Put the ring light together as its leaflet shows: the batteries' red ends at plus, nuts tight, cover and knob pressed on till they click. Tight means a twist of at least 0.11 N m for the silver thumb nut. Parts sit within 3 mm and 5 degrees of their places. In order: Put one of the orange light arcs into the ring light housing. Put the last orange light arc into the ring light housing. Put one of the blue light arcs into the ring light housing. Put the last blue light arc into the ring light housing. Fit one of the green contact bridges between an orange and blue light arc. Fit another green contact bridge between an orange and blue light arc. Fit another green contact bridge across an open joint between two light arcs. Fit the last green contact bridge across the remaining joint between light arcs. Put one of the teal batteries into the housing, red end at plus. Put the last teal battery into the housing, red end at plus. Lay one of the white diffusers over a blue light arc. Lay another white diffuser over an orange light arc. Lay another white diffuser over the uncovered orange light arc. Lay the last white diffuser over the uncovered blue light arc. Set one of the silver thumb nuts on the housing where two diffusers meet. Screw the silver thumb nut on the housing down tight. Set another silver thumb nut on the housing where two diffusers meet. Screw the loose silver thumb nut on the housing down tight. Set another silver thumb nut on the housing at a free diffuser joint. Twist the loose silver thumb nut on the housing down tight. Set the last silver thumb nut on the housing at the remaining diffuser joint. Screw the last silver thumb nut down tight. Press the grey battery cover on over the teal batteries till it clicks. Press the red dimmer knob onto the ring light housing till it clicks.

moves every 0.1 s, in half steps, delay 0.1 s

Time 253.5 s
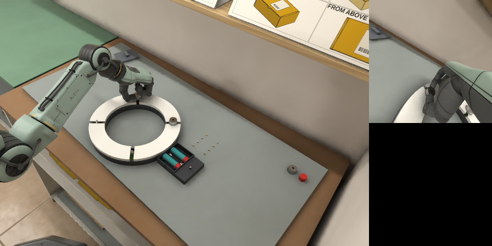C546 R469675450504600502589495545009t522536628i524574630m508554576r487552568e400641359

R496500500499568498500
R496500501500568500500
R496500501498568501500
R496500501497570499500
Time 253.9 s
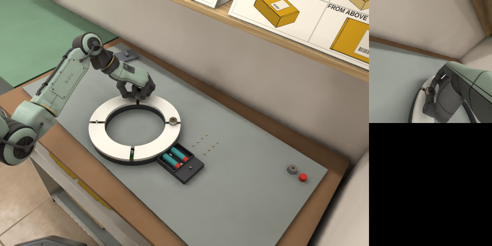C546 R468675450505600500600495495009t522536628i524574630m508554576r487552568e401637370

R496500501497570499500
R496500501500570500500
R498500501500568500500
R499500503498560501500
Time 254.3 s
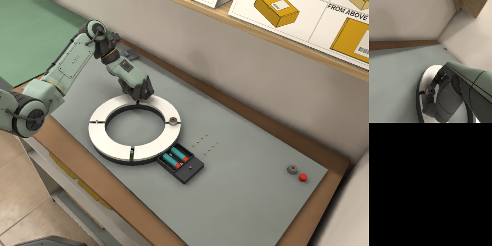C546 R468675450504600498583495445009t522536628i524574630m508554576r487552568e406628385

R499500503498544501500
R498500501498526501500
hold
R500500500500502500500
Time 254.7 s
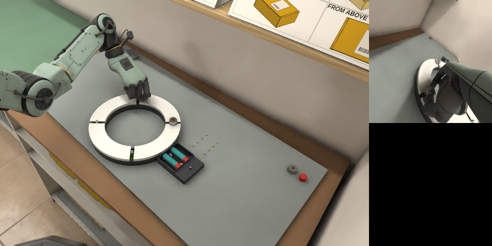C546 R467675450503600496569495428009t522536628i524574630m508554576r487552568e409622391

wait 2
Rt501504499i501494498
R498500501500498500500t500501500i500499500
R498500501500496500500t500499500i500501500
R500500500498492501500
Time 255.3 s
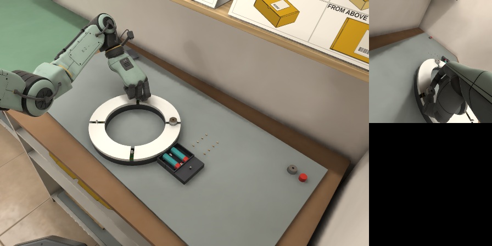C546 R467675450503600497570496428009t522536629i524575631m508554576r487552568e409623391

R500502500500480500500t500498500i500500499
R500500500502464499500i500501500
R501500497503448501500t500496500i500503499
R504500499501438502500
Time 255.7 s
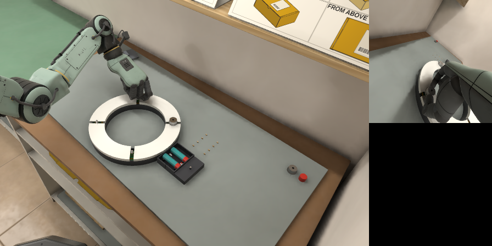C546 R467675450503600498583496445013t522534628i523578631m508554576r487552568e405629383

R504500499501434502500t500499500
R502500499503434503500i499502500m500499505r500498504
R502500499503434503500m500498509r500499506
R504500500501434502500i500501501m500498509r500499506
